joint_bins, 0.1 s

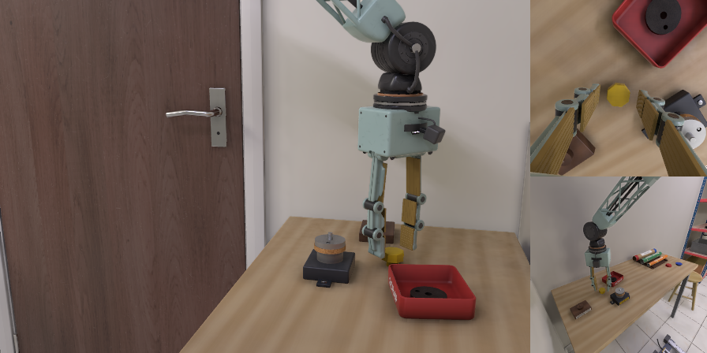R joints -26 61 71 0 48 -110, 900 425 52, -1 0 -100, -69 -73 1, 64. Torso joints 153. Camera 938 -532 391, -27 93 -23, 96 28 -1

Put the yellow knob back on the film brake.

128 129 129 128 125 128 93 128
